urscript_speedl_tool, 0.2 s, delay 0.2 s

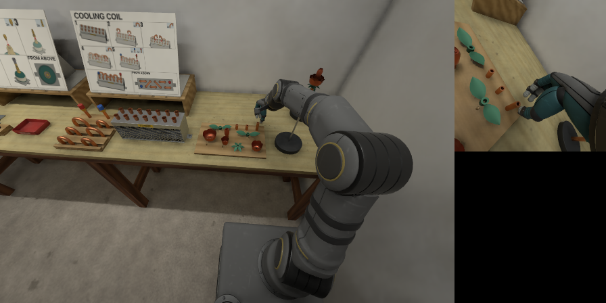R 137 470 537, 0 100 0, -22 0 98, 19, tips 12 23 104, 20 55 105, 5 55 105. Camera 547, 0 79 61, 100 0 0

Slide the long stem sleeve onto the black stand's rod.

speedl(in_tool([0.009, -0.004, 0.043, 0.00, 0.00, 0.00]), a=5)
rq_move(193)
set_thumb([0.000, 0.000, 0.000])
set_index([0.000, 0.000, 0.000])
set_middle([0.000, 0.000, 0.000])
